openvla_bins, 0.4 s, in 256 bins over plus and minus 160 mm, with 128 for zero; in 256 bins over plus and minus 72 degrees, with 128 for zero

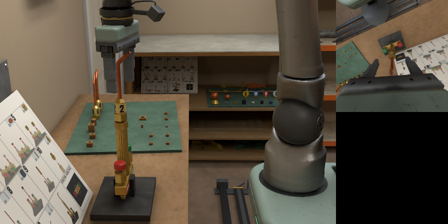R -99 -65 924, 2 94 35, -33 33 -88, 76. Base. Camera 549, -2 -94 -35

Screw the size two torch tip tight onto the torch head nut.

126 128 127 129 200 155 177 128 128 128
